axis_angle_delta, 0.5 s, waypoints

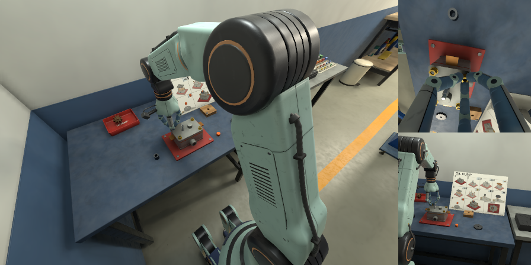R 474 28 97, -4 -4 -100, 94 -34 -2, 8, tips 0 -12 146, 11 6 146, -11 6 146. Camera 47 168 554, 55 -36 -76, -55 -84 0

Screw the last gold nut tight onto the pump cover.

position: 0.0 0.0 -0.1; rotation: -0.04 -0.04 -1.00 63.9; gripper: 0.0; thumb: 0.0 0.8 -0.4; index: -0.9 -0.6 -0.5; middle: 0.9 -0.7 -0.5
